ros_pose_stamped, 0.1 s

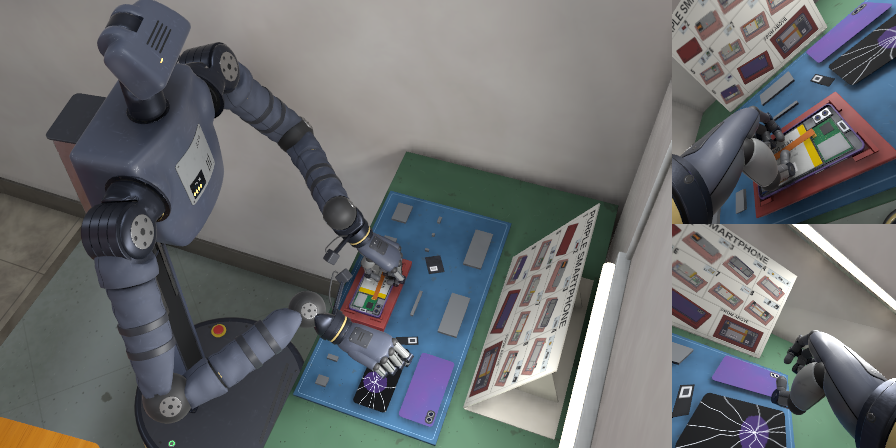R 568 -178 121, 44 4 -89, 87 -27 42, 11, tips 18 28 107, 18 66 108, 7 43 74, -10 40 66, -21 39 60. L 485 71 31, 2 0 -100, -99 11 -2, 6, tips 17 -32 106, 18 -62 108, 7 -43 75, -10 -40 66, -21 -39 60. Camera 719 -955 1548, -20 60 -78, 96 26 -5
right_pose: {position: {x: 0.5679, y: -0.1784, z: 0.1205}, orientation: {x: 0.772, y: 0.593, z: 0.194, w: 0.121}}
right_gripper: {position: 0.0115}
right_thumb: {thumb_x: 0.0176, thumb_y: 0.0281, thumb_z: 0.1065}
right_index: {index_x: 0.0178, index_y: 0.0658, index_z: 0.1079}
right_middle: {middle_x: 0.0066, middle_y: 0.0433, middle_z: 0.0740}
right_ring: {ring_x: -0.0102, ring_y: 0.0402, ring_z: 0.0659}
right_little: {little_x: -0.0215, little_y: 0.0389, little_z: 0.0598}
left_pose: {position: {x: 0.4853, y: 0.0710, z: 0.0309}, orientation: {x: -0.665, y: 0.746, z: -0.006, w: 0.007}}
left_gripper: {position: 0.0058}
left_thumb: {thumb_x: 0.0175, thumb_y: -0.0319, thumb_z: 0.1062}
left_index: {index_x: 0.0177, index_y: -0.0622, index_z: 0.1081}
left_middle: {middle_x: 0.0065, middle_y: -0.0431, middle_z: 0.0746}
left_ring: {ring_x: -0.0099, ring_y: -0.0404, ring_z: 0.0659}
left_little: {little_x: -0.0214, little_y: -0.0391, little_z: 0.0597}

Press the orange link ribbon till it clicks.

right_pose: {position: {x: 0.5681, y: -0.1783, z: 0.1204}, orientation: {x: 0.772, y: 0.593, z: 0.194, w: 0.121}}
right_gripper: {position: 0.0116}
right_thumb: {thumb_x: 0.0176, thumb_y: 0.0279, thumb_z: 0.1065}
right_index: {index_x: 0.0178, index_y: 0.0659, index_z: 0.1079}
right_middle: {middle_x: 0.0066, middle_y: 0.0435, middle_z: 0.0734}
right_ring: {ring_x: -0.0102, ring_y: 0.0402, ring_z: 0.0657}
right_little: {little_x: -0.0216, little_y: 0.0389, little_z: 0.0596}
left_pose: {position: {x: 0.4812, y: 0.0720, z: 0.0299}, orientation: {x: -0.665, y: 0.747, z: 0.001, w: 0.004}}
left_gripper: {position: 0.0064}
left_thumb: {thumb_x: 0.0175, thumb_y: -0.0316, thumb_z: 0.1069}
left_index: {index_x: 0.0169, index_y: -0.0631, index_z: 0.1089}
left_middle: {middle_x: 0.0065, middle_y: -0.0431, middle_z: 0.0747}
left_ring: {ring_x: -0.0100, ring_y: -0.0404, ring_z: 0.0660}
left_little: {little_x: -0.0211, little_y: -0.0393, little_z: 0.0590}
